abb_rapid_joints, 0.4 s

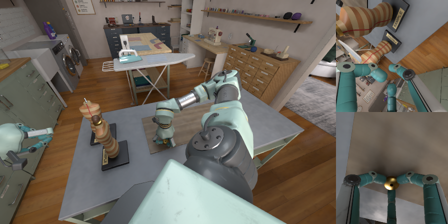R joints 52 85 -81 130 -137 83 -20, 286 -409 8, 0 -1 -100, -71 -70 0, 27, tips 0 -22 132, 18 10 132, -19 10 132. L joints 70 13 -51 94 -142 101 149, 562 -74 243, 24 -59 -77, -29 71 -64, 9, tips 0 0 147, 17 -9 108, -16 -10 108. Torso joints 420. Base. Head -59 42. Camera 69 -74 602, 38 -63 -67, -85 -52 0
T_ROB_R: MoveAbsJ [52.0,85.4,-81.5,129.9,-136.6,83.1,-19.9], vmax, fine, tool0;
T_ROB_R: g_MoveTo 26.6;
T_ROB_R: Set_thumb [0.0,-22.2,131.8];
T_ROB_R: Set_index [18.0,9.5,132.4];
T_ROB_R: Set_middle [-19.0,9.8,132.2];
T_ROB_L: MoveAbsJ [70.1,13.2,-50.8,94.4,-141.8,101.1,148.7], vmax, fine, tool0;
T_ROB_L: g_MoveTo 9.4;
T_ROB_L: Set_thumb [0.0,-0.1,146.9];
T_ROB_L: Set_index [16.6,-9.4,108.4];
T_ROB_L: Set_middle [-16.2,-9.5,107.9];
Set_torso [420.3];
Set_base [0.0,0.0,0.0];
Set_head [-58.8,42.1];

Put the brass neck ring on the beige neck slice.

T_ROB_R: MoveAbsJ [56.8,85.2,-77.5,131.2,-133.7,91.4,-23.8], vmax, fine, tool0;
T_ROB_R: g_MoveTo 12.0;
T_ROB_R: Set_thumb [0.0,-20.8,131.1];
T_ROB_R: Set_index [14.0,8.5,130.5];
T_ROB_R: Set_middle [-14.9,8.4,130.2];
T_ROB_L: g_MoveTo 9.6;
T_ROB_L: Set_thumb [0.0,0.1,147.0];
T_ROB_L: Set_index [16.5,-9.8,108.2];
T_ROB_L: Set_middle [-16.2,-9.5,108.3];
Set_base [-0.1,-0.1,0.0];
